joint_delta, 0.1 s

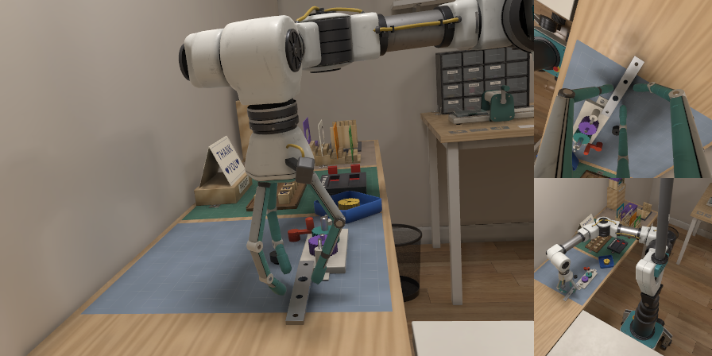R joints 97 -11 -92 69 -91 93 -102, 465 233 31, 0 -9 -100, 100 3 0, 45, tips 0 -28 200, 25 15 200, -25 15 200. Torso joints 249. Camera 339 811 311, 24 -94 -23, -97 -22 -12

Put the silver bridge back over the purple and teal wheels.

R489500491501492490502490t500506500i497497500m504497500
